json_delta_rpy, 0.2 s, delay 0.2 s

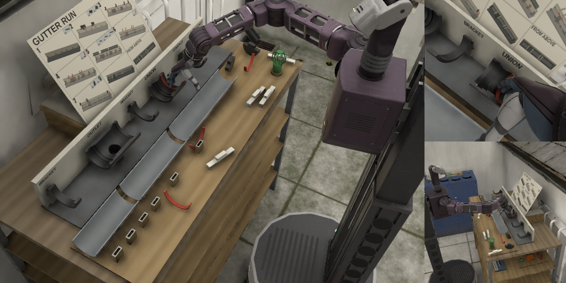R 595 -142 87, -23 17 -96, 95 -18 -26, 81, tips 13 -17 99, 18 96 100, 2 96 102, -10 97 98, -24 95 81. Base. Camera 187 924 1116, 18 -63 -75, -96 -29 2

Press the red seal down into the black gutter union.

{"arm": {"position": {"x": -0.5, "y": 0.9, "z": -0.5}, "rotation": {"roll": -5.9, "pitch": 1.4, "yaw": 0.9}}}
